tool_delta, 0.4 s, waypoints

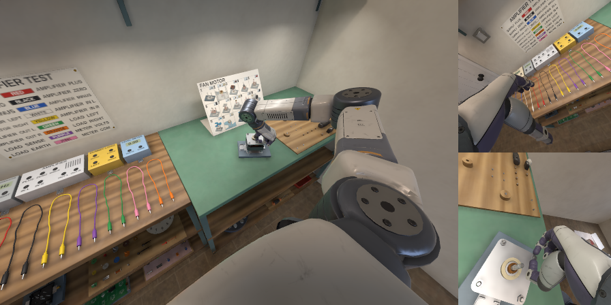R 171 529 559, -7 99 7, 100 8 -2, 4, tips 18 32 106, 19 58 108, 7 45 63, -10 42 57, -22 42 52. L -518 225 -49, 0 100 0, 59 0 -81, 96, tips 15 12 123, 21 -106 124, 4 -106 125, -13 -107 122, -28 -104 102. Base. Camera 610, 0 73 69, 100 0 0

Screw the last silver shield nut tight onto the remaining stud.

R503501498501500387501t500500500i499503500m500498508r500498506l500498505 L500500500 B500499500
